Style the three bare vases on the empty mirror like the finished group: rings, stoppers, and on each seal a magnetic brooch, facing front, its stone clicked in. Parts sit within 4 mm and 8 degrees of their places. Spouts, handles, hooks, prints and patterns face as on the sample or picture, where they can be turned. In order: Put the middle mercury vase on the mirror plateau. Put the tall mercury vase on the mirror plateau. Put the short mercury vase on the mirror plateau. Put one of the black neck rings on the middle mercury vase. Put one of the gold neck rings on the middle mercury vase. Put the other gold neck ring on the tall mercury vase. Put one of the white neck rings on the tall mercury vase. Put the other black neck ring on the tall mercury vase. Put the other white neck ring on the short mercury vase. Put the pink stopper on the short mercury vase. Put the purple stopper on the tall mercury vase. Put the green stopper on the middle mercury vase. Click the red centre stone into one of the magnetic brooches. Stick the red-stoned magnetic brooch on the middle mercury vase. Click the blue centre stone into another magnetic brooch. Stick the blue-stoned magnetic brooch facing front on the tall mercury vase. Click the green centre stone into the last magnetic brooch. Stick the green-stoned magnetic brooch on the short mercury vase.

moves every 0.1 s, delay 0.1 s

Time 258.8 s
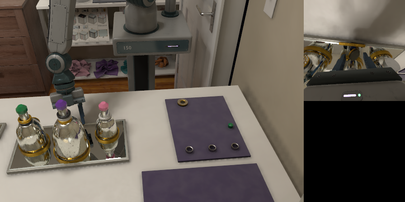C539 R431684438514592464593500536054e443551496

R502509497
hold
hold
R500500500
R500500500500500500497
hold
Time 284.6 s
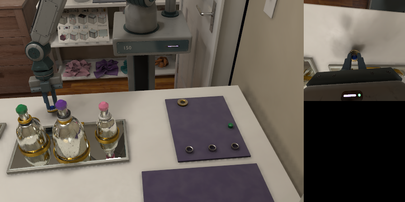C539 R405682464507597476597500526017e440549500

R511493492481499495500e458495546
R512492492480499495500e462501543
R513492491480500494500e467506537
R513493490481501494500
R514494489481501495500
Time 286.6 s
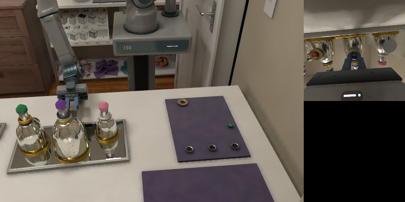C539 R429672442515511402599500515017e402583527

hold
hold
R500500500500500500509
hold
hold
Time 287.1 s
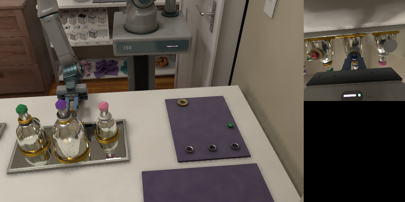C539 R429672442515511402599500515018e402583527

R501500500500500500509
hold
R500500500500500500509
hold
R500500500
hold
R501500499
R502500491500501500500
R503501484500502500500
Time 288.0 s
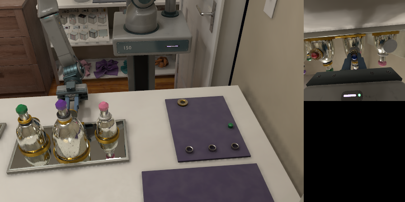C539 R430672442515511402599500515018e403583526

R503501480500502500500
R502501481
R502500485e502505494
R502500490
hold
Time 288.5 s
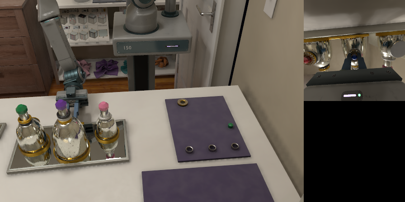C539 R431673433513511401599500513019e404585522

R500499498499500500509
R500499499
R500499500
hold
hold
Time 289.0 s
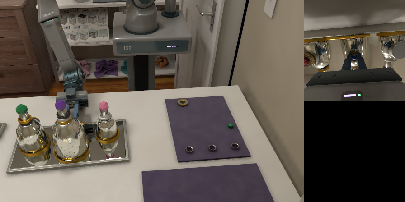C539 R431672433513511401599500513018e404585522

hold
hold
hold
R500499500500500500512
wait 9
R499500510
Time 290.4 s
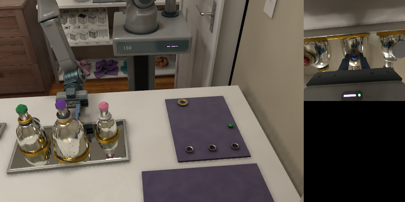C539 R431672433513511401599500513030e404585522

R498500520501499500500
R500500524503493500500
R504500522506486501500
R506500520507482502500
R509499520507482503500
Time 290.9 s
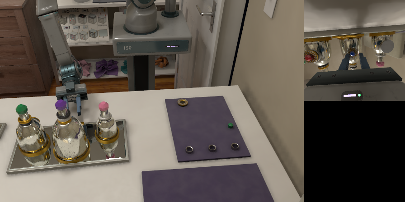C539 R432672443528518406596500529030e404578526

R512498518507482503500
R514497517508481503500
R516496515507481504500
R517495514507481504500
R519495513506482504500
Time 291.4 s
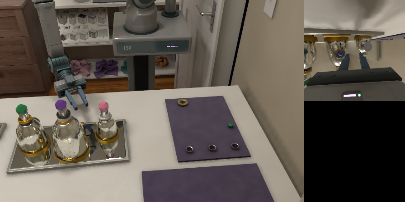C539 R439670452556531423581500558030e410567523

R520494512506482505500
R522494511506482506500
R523493510505481506500
R524493509505481506500
R524492508504481506500
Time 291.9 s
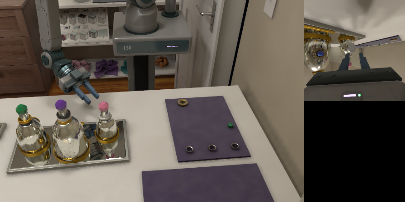C539 R450667458573544448558500582030e419558515

R525492507504482506500
R526492506504482507500
R527492504503482507500
R528492503502481507500
R528492502502481507500
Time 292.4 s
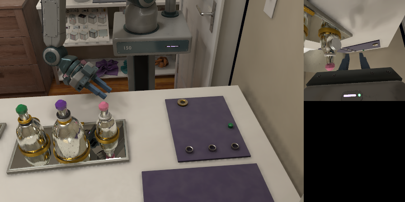C539 R464663460580556476528500596030e432549507

R528491501502482508500
R529491500501482508500
R529491499501482508500
R529491497500482508500
R530491496499482508500
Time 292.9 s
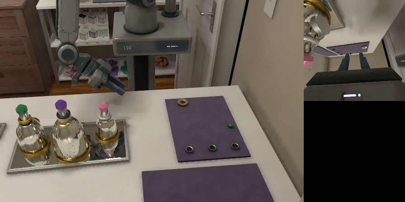C539 R478659460574567503496500600030e449542500

R530491496499482507500
R530491495499482507500
R530491493498482508500
R531492492497482508500
R531492492497481507500
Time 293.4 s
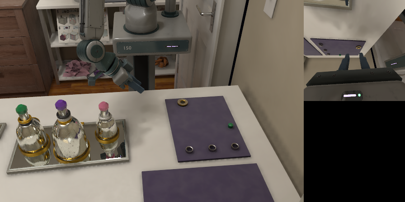C539 R494654457560577523464500593030e465538496

R531492491497482507500
R530492490497482507500
R530492489496482506500
R530492487495482506500
R530493487495482506500
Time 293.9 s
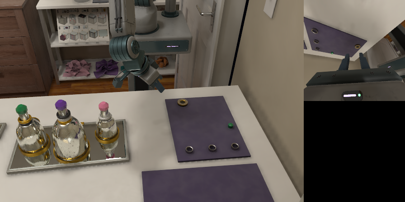C539 R510650451540585534435500576030e480537493

R529493487494482505500
R528494487494482505500
R527494486494482505500
R527495486493482504500
R526496485493482504500
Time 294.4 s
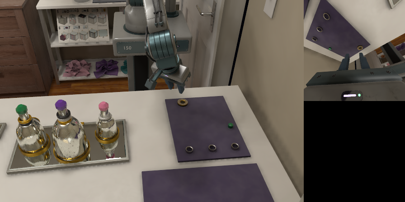C539 R524647444521591535414500551030e493539491

R524496486493482503500
R523496486493482503500
R522497486492482503500
R521497487492482502500
R520498487492482501500
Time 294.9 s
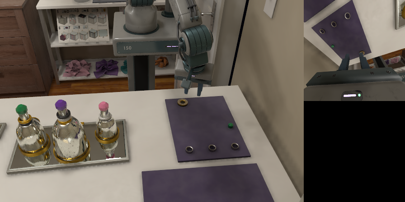C539 R536645437506596527402500521030e503541490

R518499488492482501500
R516500488492482501500
R514501490492482500500
R512502490492482499500
R510502492492482499500
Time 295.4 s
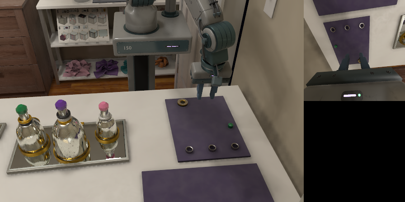C539 R544645431499599513401500488030e508542490

R509502493492482499500
R506503495493484498500
R503503497495487498500
R501503498496490498500
R501502499497493499500
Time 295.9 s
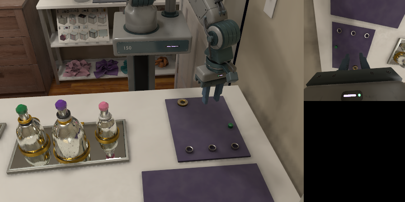C539 R547647428500600502407500462030e508541491

R500501499498496499500
R500500499
hold
hold
B499500500
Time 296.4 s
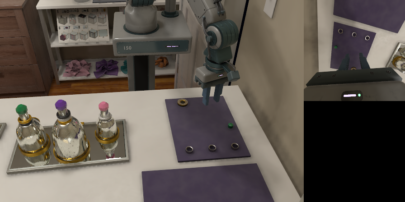C539 R547647428500600500409501459030e508541492

B491500500
B475500500
B460500500
B451500500
B452500500
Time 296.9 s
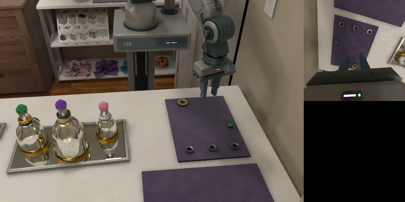C539 R546647442500600500409501459030e507541506

B461500500
B477500500
hold
hold
hold
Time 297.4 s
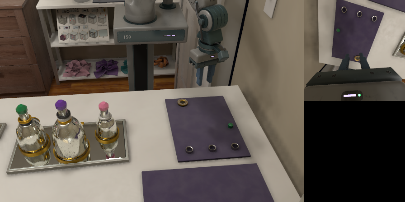C539 R546647453500600500409501459030e506541517

hold
hold
hold
hold
hold
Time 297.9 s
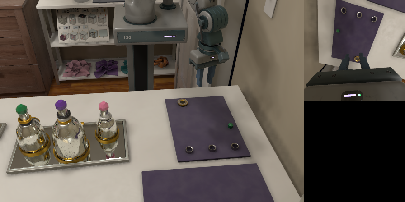C539 R546647453500600500409501459030e506541516

R501501500500503500500
R503503499499508500500
R507506498499513500500
R511510498499516499500
R514513497499519499500
R515514496499520500500
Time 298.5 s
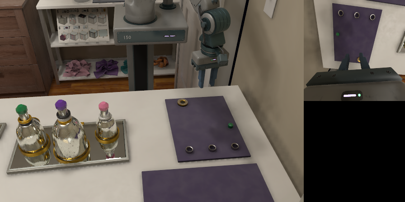C539 R549650452501600499403501478030e511543516

R516514496498519500500
R517515496498519500500
R517514495498520500500
R516515495499520500500
R516515495499519500500
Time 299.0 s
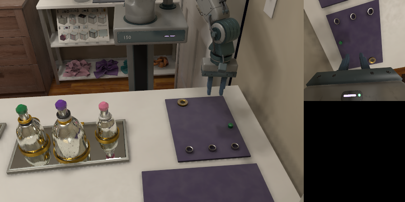C539 R558658450500600496401500513030e521550515

R516515495498519501500
R517515494498519501500
R517515494498519501500
R515516494499520500500
R514516494499520500500
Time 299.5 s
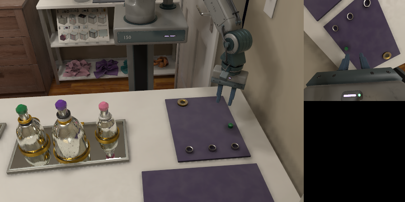C539 R566666447496600494411499546030e531559514

R513517493498519501500
R513518494498518501500
R511519495499517501500
R508519495499515501500
R504518497499511501500
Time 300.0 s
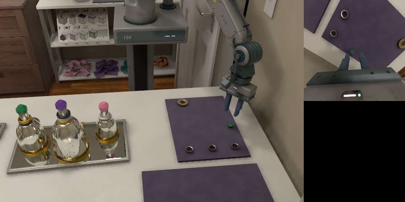C539 R572675444492600494432499573030e539572513

R502515499500507500500
R500508500500504500500
hold
hold
R500500500
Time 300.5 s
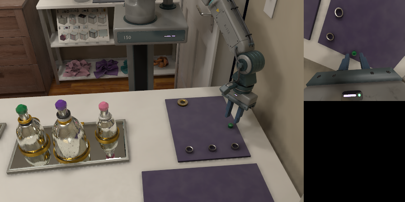C539 R573680443491599494439499579030e541575512

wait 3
R500509500
R500518499
R500521499
R500516499
R500509500
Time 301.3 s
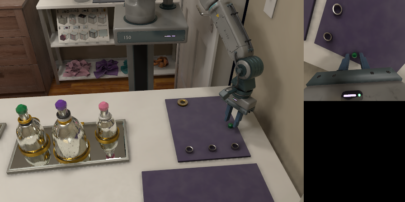C539 R573687443491599494439499579030e542581511

hold
hold
R500499501500499500469
hold
R500500500
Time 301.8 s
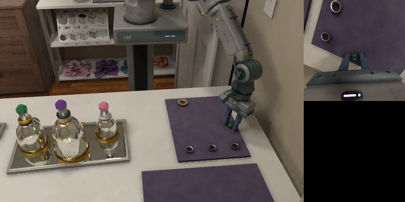C539 R573688443491599494438499579017e542581511

hold
hold
hold
R497493502
R493487505
R480486514
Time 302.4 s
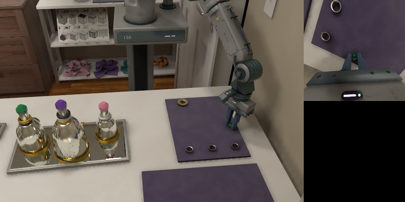C539 R573687444491599494438499579017e541578511

R467491523
R459494529
R458495530
R457496531
R457496531
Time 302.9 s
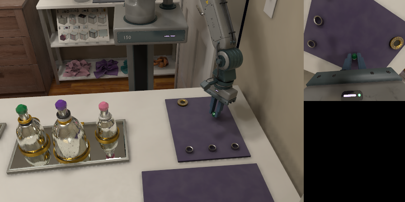C539 R555683456491599494438500578017e534558516

R457497531
R459498530
R463499527
R469499523
R477500517
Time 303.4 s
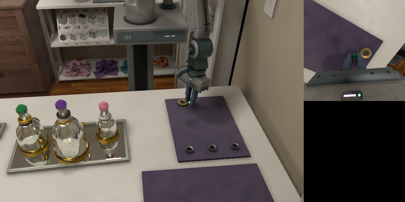C539 R534681471491599494438499579017e526547520

R485501511
R493501506
hold
hold
hold
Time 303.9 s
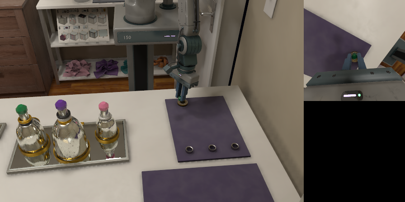C539 R529681476491599494438499579017e524545520

hold
R503501502
R506503504
R507507505
R506510504
R503513502
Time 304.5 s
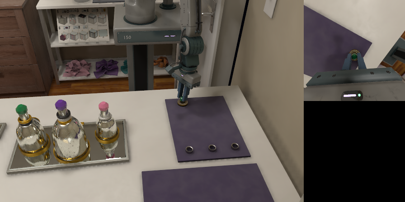C539 R531683477491599494438499579017e526546520

R500514501
R499514500
R499513499
R499513500500500500500
hold
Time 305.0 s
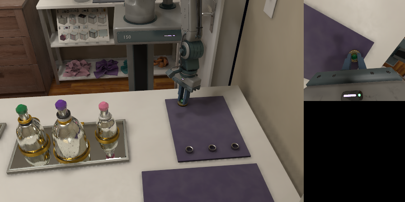C539 R532687477492599494438499579017e527549518

hold
R500503500
R500495500
R500488500
R499484500e493488505
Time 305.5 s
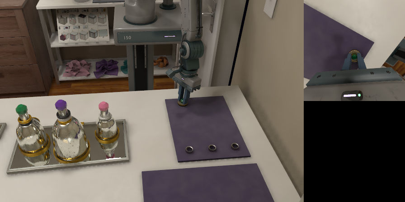C539 R532685477491599494438499579017e527548520

R499489500
hold
hold
R500493501501503498500
R500485501503507496500
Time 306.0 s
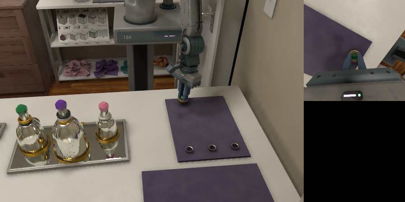C539 R532682478492600495439499580017e525545520

R499476502504510494500
R498470504505513492500
R495466505505515490500
R492466505505516489500
R490469506505516489500
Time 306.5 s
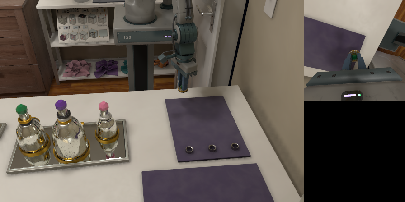C539 R530667479507600503460500591017e509534524

R488471507505516490500
R485473508504516490500
R483476507503516489500
R481479507502516488500
R479482506501516489500
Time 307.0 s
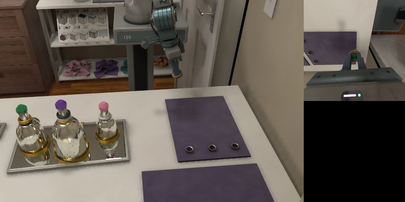C539 R522653483527596504488500599017e492525531

R476485505500516489500
R475488504500515489500
R473492504500515488500
R472495503499516488500
R471497502498516488500
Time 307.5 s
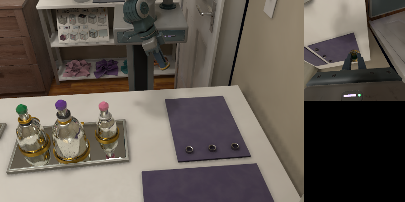C539 R509648485546589493516500599017e476522538

R470500501497515489500
R470503499497515489500e461507506
R470506498496515489500
R469508497496516489500
R469510495495516489500
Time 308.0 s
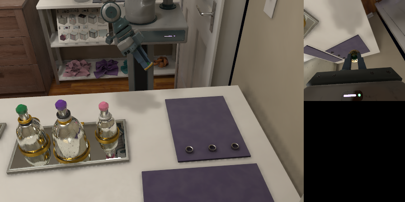C539 R493649485557577473543500590017e456525541

R470512494494515489500
R470513492493515490500
R470514491492515490500
R471516490492515491500
R472517488492515491500
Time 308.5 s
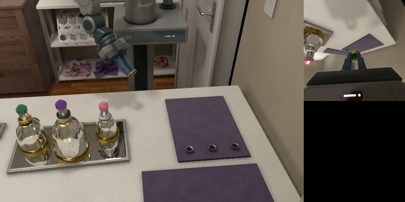C539 R478656481560561448566500575017e433538543

R474518487491515491500
R476518486491515492500
R477518485490516493500
R479518483490516493500
R481518482490515493500
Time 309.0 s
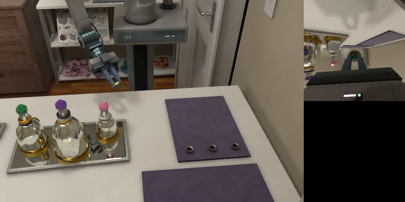C539 R466666473549542424584500554017e416558541

R483517481489515494500
R485516480489515495500
R489515479489515495500
R491514479489515496500
R494511481490514497500
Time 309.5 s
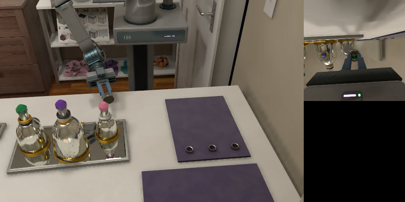C539 R459673464532524408594499533017e409576538

R496508483491512498500
R498506487493509499500
R499504491495507499500e498523498
R500502496
hold
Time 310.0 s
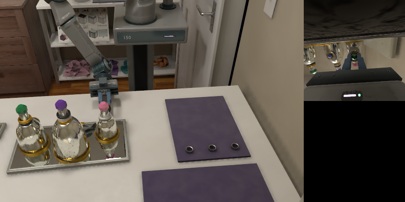C539 R458677457515511402599500515017e407595535

hold
hold
R500500500500500500509
hold
hold
R500500500500500500509
hold
R500500500500500500509
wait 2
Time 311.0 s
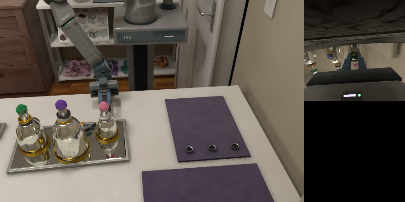C539 R457677457515511402599500515018e407595535

R502498491
R503498483
R503498479
R503499481
R502500485
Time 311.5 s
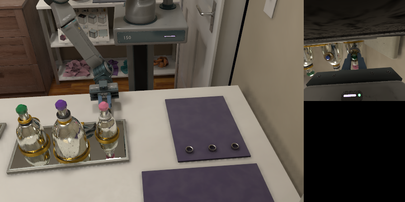C539 R458677449516511402599500516018e410595531

R502500490
R502500495
R500500499500500500509
hold
hold
hold
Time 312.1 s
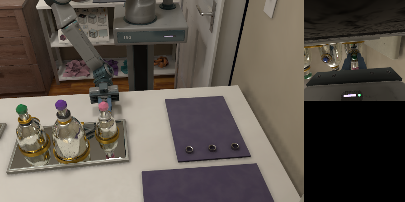C539 R459677446516511402599500516018e411595530

hold
hold
hold
hold
R500500500500500500512
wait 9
R499499508
R497498518
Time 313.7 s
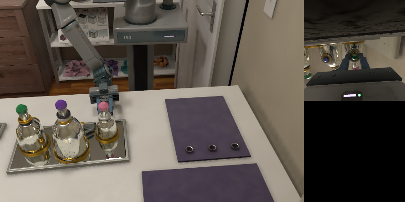C539 R459677447516511402599500516030e410595530

R495492530
R494487537500500500524
R494485537
R495487532e489488522
R496490524
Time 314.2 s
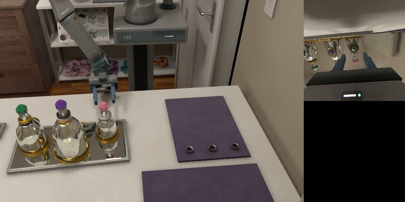C539 R456672463515511402599500516054e405588540

R497493516
R499496507
R500499502
hold
hold
